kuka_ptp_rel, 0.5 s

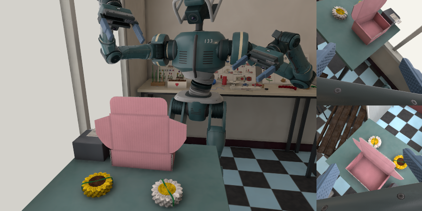R joints 87 32 -38 77 -97 94 -20, 587 -161 436, 42 56 -71, 86 -51 11, 110. L joints 8 64 18 132 -80 68 2, 396 231 307, 51 -69 -52, -70 -68 22, 110. Torso joints 391. Base. Camera 1219 155 431, -90 -30 -31, -31 95 -2

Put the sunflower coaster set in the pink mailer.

R: PTP_REL {A1 -0.56, A2 0.08, A3 0.23, A4 0.41, A5 -0.21, A6 -0.11, A7 0.00}
L: PTP_REL {A1 -0.53, A2 -0.37, A3 0.18, A4 0.06, A5 -0.29, A6 0.01, A7 -0.32}
SET_torso({t1 15.1})
